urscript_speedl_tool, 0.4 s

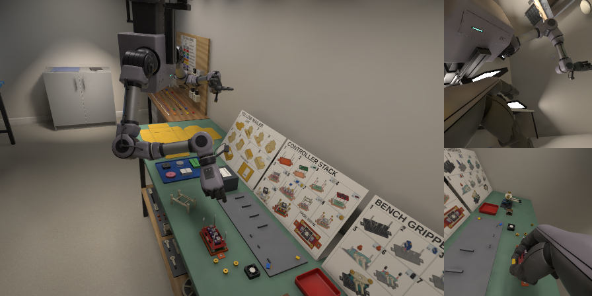R 45 592 782, 30 95 11, 13 8 -99, 0, tips 16 37 124, 21 57 125, 5 45 62, -12 43 55, -28 40 51. L 32 311 1387, 64 -18 -75, 75 39 54, 96, tips 15 12 123, 26 -105 124, 5 -106 125, -16 -106 122, -40 -102 103. Base. Camera 727, 3 44 90, 100 -7 0

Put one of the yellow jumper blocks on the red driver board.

speedl(in_tool([-0.048, 0.090, -0.003, 0.07, 0.23, 0.04]), a=5) # right
rq_move(254) # right
set_thumb([0.000, 0.000, 0.000]) # right
set_index([0.000, 0.000, 0.000]) # right
set_middle([0.000, 0.000, 0.000]) # right
set_ring([0.000, 0.000, 0.000]) # right
set_little([0.000, 0.000, 0.000]) # right
speedl(in_tool([0.000, 0.000, 0.000, 0.00, 0.00, 0.00]), a=5) # left
rq_move(0) # left
set_thumb([0.000, 0.000, 0.000]) # left
set_index([0.000, 0.000, 0.000]) # left
set_middle([0.000, 0.000, 0.000]) # left
set_ring([0.000, 0.000, 0.000]) # left
set_little([0.000, 0.000, 0.000]) # left
set_base([0.000, 0.000, 0.000])
